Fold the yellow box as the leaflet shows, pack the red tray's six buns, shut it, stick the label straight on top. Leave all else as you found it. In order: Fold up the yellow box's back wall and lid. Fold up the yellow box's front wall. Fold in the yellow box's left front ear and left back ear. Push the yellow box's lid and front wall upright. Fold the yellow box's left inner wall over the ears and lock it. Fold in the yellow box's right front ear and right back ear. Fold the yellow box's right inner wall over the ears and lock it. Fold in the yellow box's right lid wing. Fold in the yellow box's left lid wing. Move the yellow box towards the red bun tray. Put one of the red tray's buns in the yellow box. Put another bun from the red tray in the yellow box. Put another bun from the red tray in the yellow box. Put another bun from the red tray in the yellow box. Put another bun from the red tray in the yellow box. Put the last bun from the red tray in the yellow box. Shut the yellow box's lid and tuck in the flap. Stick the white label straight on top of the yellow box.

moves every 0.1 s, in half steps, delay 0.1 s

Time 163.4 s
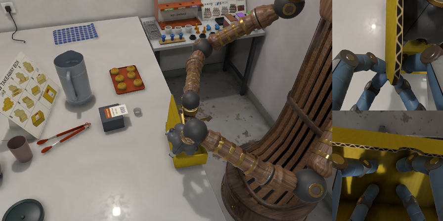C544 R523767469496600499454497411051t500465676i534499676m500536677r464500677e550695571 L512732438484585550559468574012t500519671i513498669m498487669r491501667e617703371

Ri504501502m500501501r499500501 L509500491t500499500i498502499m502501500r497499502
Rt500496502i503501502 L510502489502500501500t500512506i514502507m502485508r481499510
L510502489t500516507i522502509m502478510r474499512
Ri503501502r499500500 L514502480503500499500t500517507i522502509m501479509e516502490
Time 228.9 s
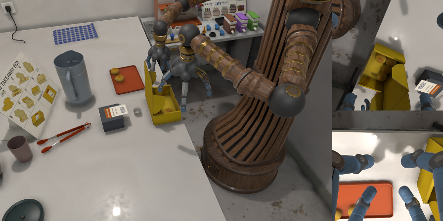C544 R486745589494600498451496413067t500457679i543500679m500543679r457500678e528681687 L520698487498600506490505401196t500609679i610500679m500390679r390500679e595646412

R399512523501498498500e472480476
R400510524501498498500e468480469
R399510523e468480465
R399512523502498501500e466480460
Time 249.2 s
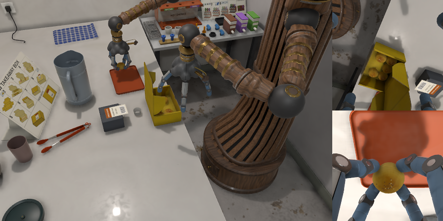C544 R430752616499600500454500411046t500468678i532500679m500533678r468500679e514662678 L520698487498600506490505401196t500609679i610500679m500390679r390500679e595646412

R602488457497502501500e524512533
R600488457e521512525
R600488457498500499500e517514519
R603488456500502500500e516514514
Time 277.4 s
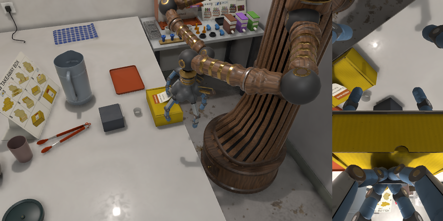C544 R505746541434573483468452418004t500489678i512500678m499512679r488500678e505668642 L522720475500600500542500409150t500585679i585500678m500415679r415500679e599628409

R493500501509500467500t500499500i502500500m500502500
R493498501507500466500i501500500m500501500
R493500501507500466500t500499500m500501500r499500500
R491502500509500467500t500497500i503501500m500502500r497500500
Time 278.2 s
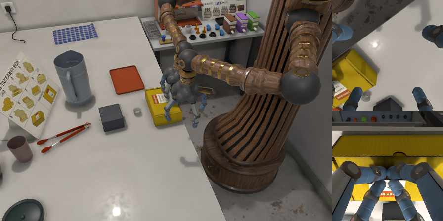C544 R504749541476597494452483414015t500484676i513497676m499518678r481500678e503662646 L522720475500600500542500409150t500585679i585500678m500415679r415500679e599628409

R497506501507498470500t500483502i522505504m501510500r489499501
R497506501505498476500t500485503i521506505m500504500r492499501
R501504503502500486500t500484501i511501501m500510500r488499500
R506504507502500492500i507500501m500510501r488501501
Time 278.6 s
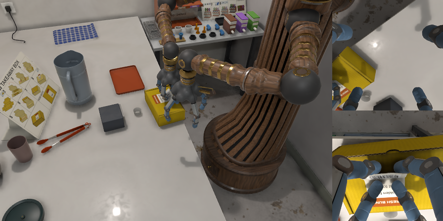C544 R503750540498600499450499413035t500470678i530501678m500524678r474499678e503663644 L522720475500600500542500409150t500585679i585500678m500415679r415500679e599628409

R506504505503500495500t500486501i509500501m500516502r482502502
R506502505502500496500t500489500i509500500m500517502r482502502
R506502505502500496500t500494500i509500500m501520503r479501503
R506504505503500495500t500499500i504500500m501520502r481500502
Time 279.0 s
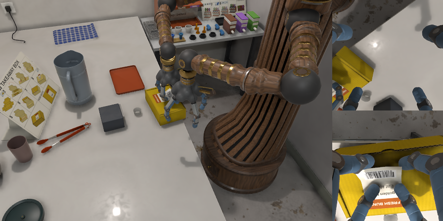C544 R504750541503600501450502413059t500455679i540500679m499534677r463501677e503663643 L522720475500600500542500409150t500585679i585500678m500415679r415500679e599628409

R506504505t500503500i501500500m502517502r484500502
R502504505501500498500t500502500i497500500m501505502r494499502
R494494504500500504500t500505500m501499501r504499501e496490498
R487486500498500510500t500505500i496500500m500493501r509498501e494482499
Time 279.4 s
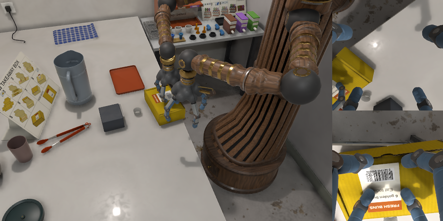C544 R505749541506600501450504413074t500455679i543500679m500549678r450502678e503664643 L522720475500600500542500409150t500585679i585500678m500415679r415500679e599628409

R477492498497500512500t500505500m500495500r511499500
R475504497498500510500m500495500r505500500
R483514499499500506500t500501500m500498500r501500500
R494514499t500503499i494500498m500494498r504500498
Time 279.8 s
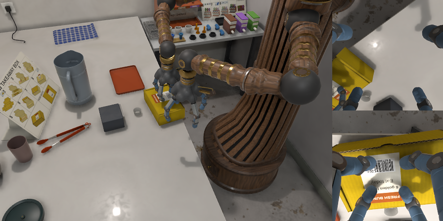C544 R500748540498600500450499413063t500461679i540500679m500543679r459500679e503661643 L522720475500600500542500409150t500585679i585500678m500415679r415500679e599628409

R489496499499500502500t500501500i499500500m500498500r502500500
R477484498t500502500i497500499m500498500r502500500
R469490494t500504499i494500498m500495499r506500499
R469504494t500499500i502500500m500499500r500500501
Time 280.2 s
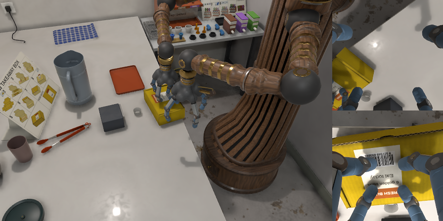C544 R497748539497600499450498413058t500462679i537500678m500540678r461500678e502661643 L522720475500600500542500409150t500585679i585500678m500415679r415500679e599628409

R482512496
R494504499t500495501i507500502m500504501r495500501
R503462504500500500500t500494501i507500501m500506501r494500501e494478499 L503498504
R506420505501500498500t500497500i504500500m500504500e488456501
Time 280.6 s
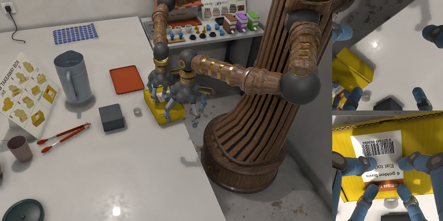C544 R492749538497600499450498413057t500461678i538500678m500538678r462500679e502661641 L522720475500600500542500409150t500585679i585500678m500415679r415500679e599628409

R507396503500500496500t500493500i507500500m500507500r493500500e488448503
R508402502500500496500e489454499
R504438502
R501478503501500498500
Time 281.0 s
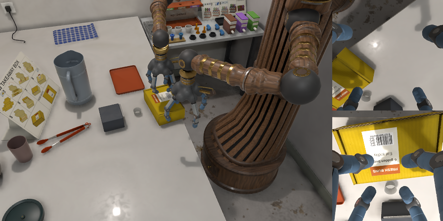C544 R493730538499600500450499413071t500454679i545500679m500545678r455500679e500651642 L522720475500600500542500409150t500585679i585500678m500415679r415500679e599628409

hold
R502500501
hold
hold
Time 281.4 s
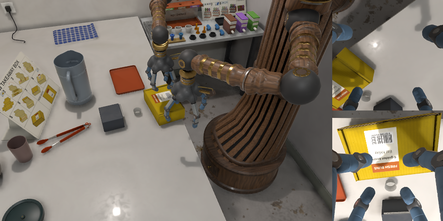C544 R493728538500600500450500413074t500453679i547500679m500547679r453500679e500650642 L522720475500600500542500409150t500585679i585500678m500415679r415500679e599628409

R516522512499496502500t500501500i498500500m500499500r502500500 L535512530499488502500
R530546521499490502500t500505498i493500498m500494498r507500498 L566526558499478506500
R536554526498488504500t500505500i495500500m500496500r505500500 L578530570498474508500
R533552524498490504500t500501500i499500500m500499500r502500500e508524519 L578528570499474506500e499534502
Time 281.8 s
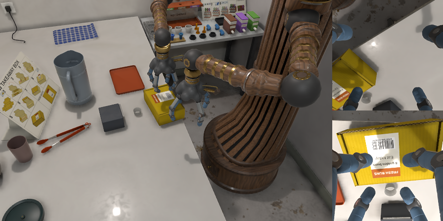C544 R496733540499600500453500412072t500454679i545500679m500546678r455500679e501653644 L528723481498600500549501413150t500585679i585500678m500415679r415500679e600631408

R534554523499490502500t500503500i496500499m500496499r504500499 L576530569500476504500e490538506
R528550520499490502500t500503501i497500501m500498501r503500501 L572530567500476504500e488548507
R516542512m500497501 L559534572501476507500e474560517
R506534505499500502500t500503500m500498501r501500501 L543536578500478509500
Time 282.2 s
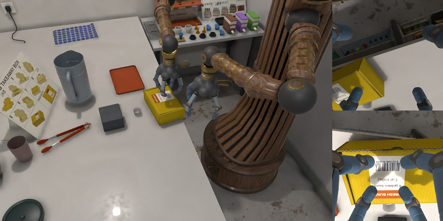C544 R503745545497600499461498408063t500458678i540500678m500541678r460500678e503658648 L545730496493600498566503425150t500585679i585500678m500415679r415500679e600639409

R501526503t500503499i496500499m500496499r505500499 L520540585500482509500
Rt500500499i500500499m500499500r500500499 L501544591500484509500
R494488504t500497502i501500500r499500500 L491548593499486511500
R486460507500498500500t500492502i504500500m500504500r495500500 L491548593499486511500
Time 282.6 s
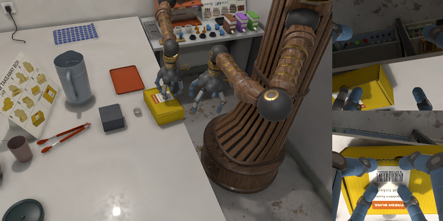C544 R504750545496600499461498408055t500464677i538500678m500539678r463500679e503661648 L549739514486599497576508435150t500585679i585500678m500415679r415500679e587656418

R467434513499498497500t500493501i506500500m500506500r494500500 L494546592501486512500
R451422519500500496500t500497500i503500500m500503500r497500500e491452515 L494544592500486513500e442574585
R444422520502500496500t500495499i507500500m500507500r493500500e490448511 L491546589500486513500e449568589
R445426523502500496500t500498500i503500500m500503500r497500500e494456513 L487548578500488513500e463562582
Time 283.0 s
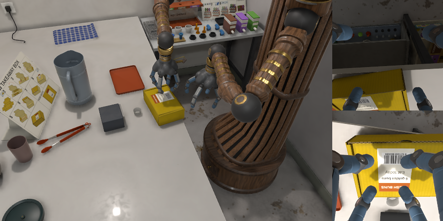C544 R496738547498600499461498408068t500456679i543500679m500543679r457500679e502654651 L546750535478597494582515444150t500585679i585500678m500415679r415500679e572675436

R464446534t500493500i508500500m500508500r492500500e501472525 L470550541499492515500e481536549
R485468546t500497500i503500500m500503500r497500500e506482538 L454550503497498516500
R497476549t500493500i508500500m500507500r492500500 L455532488
R497476549t500498500i503500500m500502500r497500500 L462510487
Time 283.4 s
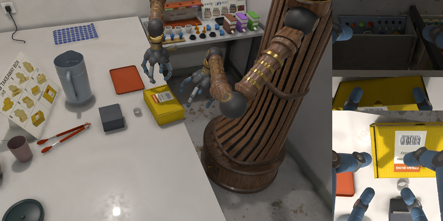C544 R488726555500600500461500408080t500450679i549500679m500549679r451500679e502646658 L539761544469595491583523449150t500585679i585500678m500415679r415500679e566684448

R494476550t500493500i508500500m500507500r492500500 L466502488
R493478552t500498500i503500500m500503500r497500500 L474498490
R494478550t500493500i507500500m500508500r493500500e512484539 L507472499503500493500
R494478546t500489500i511500500m500511500r489500500e512480536 L540442510506500483500
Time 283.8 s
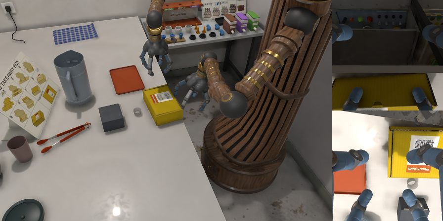C544 R486721566500600499461499408091t500445679i555500679m500555679r445500679e505644669 L532763542468594491583523449150t500585679i585500678m500415679r415500679e566682447

R498486528t500486500i514500500m500514500r486500500e507490519 L541420511506500478500
R500494509e501498503 L528410502505500476500t500503500i502500500m500498500r498500500
Re498502495 L510416478504506478500
L497426454504510482500t500503500i503500500m500497500r497500500
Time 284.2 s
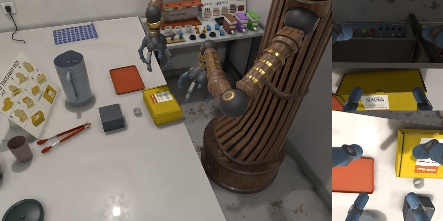C544 R485718573500600499461499408116t500432679i568500679m500567679r432500679e507641675 L539747544482598495586513450151t500585679i585500678m500415679r415500679e565678444

L489434435503514484500t500504500i505500500m500495500r495500500
L482440425502516486500t500501500i502500500m500498500r498500500
L479442422502516486500t500506500i506500500m500494500r494500500
L482446425502514487500t500505500i505500500m500495500r495500500e535444450
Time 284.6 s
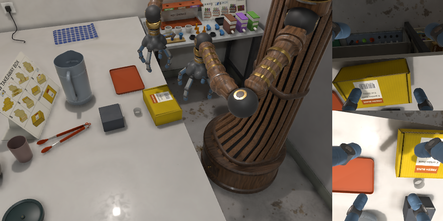C544 R485718572500600500461500408119t500431679i570500679m500569679r430500679e507641674 L537732531494600499581504442159t500589679i589500679m500411679r411500679e571666432

L490466455499508493500t500505500r495500500
L498488486499502497500
hold
hold
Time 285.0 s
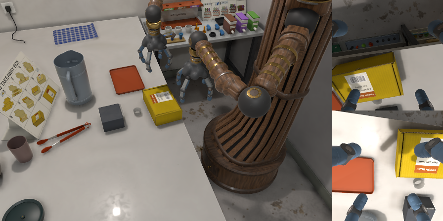C544 R485718572500600500461500408119t500431679i570500679m500569679r430500679e507641674 L535725521500600500577500436169t500594679i594500679m500406679r406500679e576658425

hold
L502500501
L502502501
L501502498
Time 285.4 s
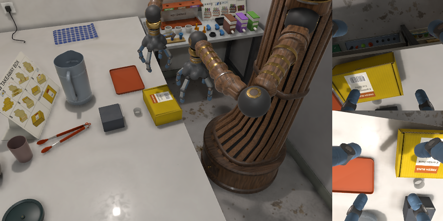C544 R485718572500600500461500408119t500431679i570500679m500569679r430500679e507641674 L535725521500600500577500436169t500594679i594500679m500406679r406500679e576659425

hold
R503498499
hold
hold
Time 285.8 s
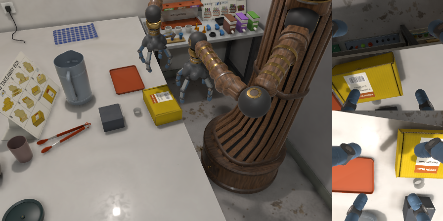C544 R485718572500600500461500408119t500431679i570500679m500569679r430500679e507641674 L535725520500600500577500436169t500594679i594500679m500406679r406500679e576659425

hold
hold
hold
hold
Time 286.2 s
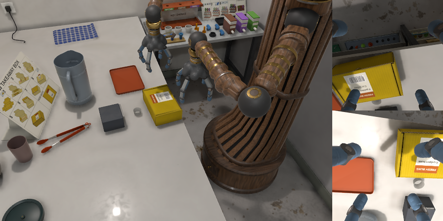C544 R485718572500600500461500408119t500431679i570500679m500569679r430500679e507641674 L535725520500600500577500436169t500594679i594500679m500406679r406500679e576659425

hold
hold
hold
hold
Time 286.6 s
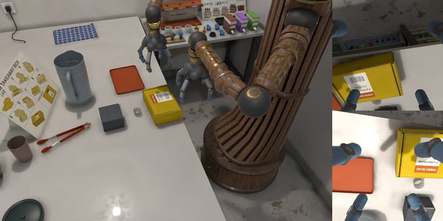C544 R485718572500600500461500408119t500431679i570500679m500569679r430500679e507641674 L535725520500600500577500436169t500594679i594500679m500406679r406500679e576659425

done
